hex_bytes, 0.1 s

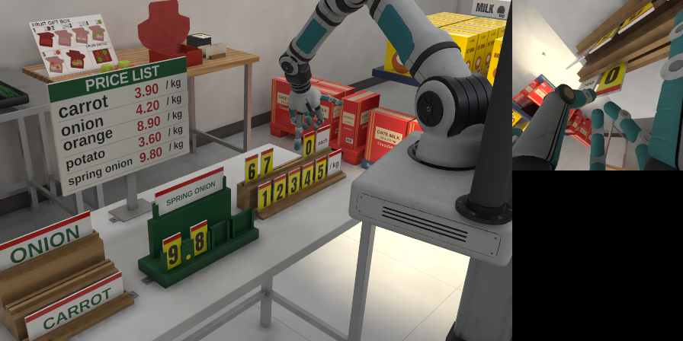R 188 610 1625, 28 91 32, -72 -2 69, 18, tips 0 -17 147, 113 -37 129, 10 13 146, -10 13 146, -112 -36 129. Base. Camera 809, 1 43 90, 100 -2 0

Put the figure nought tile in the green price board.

81E820836800800800E2B800800800800800800800800800800800800800800800800800800
